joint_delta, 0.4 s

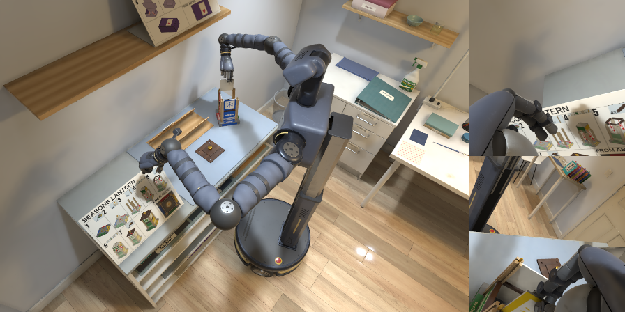R joints 89 54 -111 45 140 -102 -129, 501 -450 284, -5 11 -99, -44 89 12, 0, tips 15 39 123, 24 50 126, 6 51 125, -10 43 56, -22 42 51. L joints 107 70 -102 108 71 -64 46, 560 349 405, 0 0 -100, -100 -5 0, 25, tips 15 -27 125, 24 -66 126, 6 -67 125, -10 -40 66, -22 -39 60. Torso joints 875. Base. Camera 76 918 1415, 16 -59 -79, -95 -31 4

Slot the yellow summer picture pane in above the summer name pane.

R447477514457499516466500t504515494i497488495m500492495r500500500l501499501 L500500500500500500500499i500500500m500500500r500500500l500500500
